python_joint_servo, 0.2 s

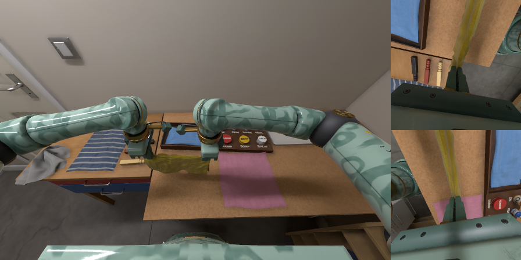R joints 80 21 -84 113 114 -117 37, 380 -39 169, 2 1 -100, 100 3 2, 2. L joints 77 45 -80 122 115 -115 25, 386 170 169, 0 0 -100, -100 -2 0, 3. Torso joints 359. Base. Head 0 49. Camera 137 0 593, 66 0 -75, 0 -100 0
right.servo_j([1.388, 0.371, -1.467, 1.965, 1.991, -2.045, 0.647])
right.gripper.move(0.002)
left.servo_j([1.340, 0.783, -1.397, 2.135, 2.002, -2.012, 0.441])
left.gripper.move(0.003)
torso.move(0.359)
base.move(0.000, 0.000, 0.000)
head.move(0.001, 0.848)

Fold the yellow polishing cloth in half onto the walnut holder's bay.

right.servo_j([1.393, 0.373, -1.467, 1.967, 1.997, -2.046, 0.648])
right.gripper.move(0.003)
left.servo_j([1.345, 0.783, -1.397, 2.134, 2.008, -2.014, 0.442])
